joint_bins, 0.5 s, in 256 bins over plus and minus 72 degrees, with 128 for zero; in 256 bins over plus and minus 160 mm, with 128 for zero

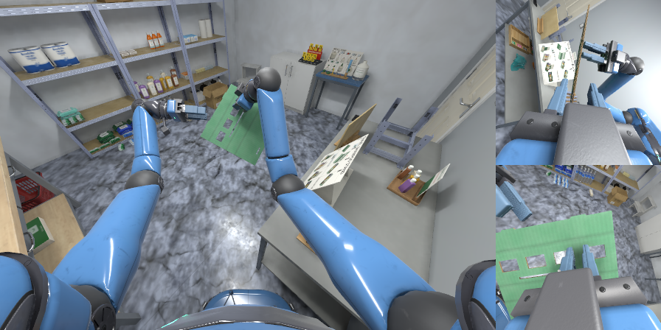R joints -18 59 84 13 -93 -47, 748 50 1276, 65 44 -62, 76 -44 48, 18. L joints 18 60 54 89 -105 -14, 705 188 1255, 7 -99 -13, -58 -14 80, 40. Torso joints 676. Base. Camera 110 2 1601, 68 1 -74, 1 -100 0

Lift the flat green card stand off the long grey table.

128 128 128 128 128 128 1 121 125 133 125 134 130 0 128 128 128 128
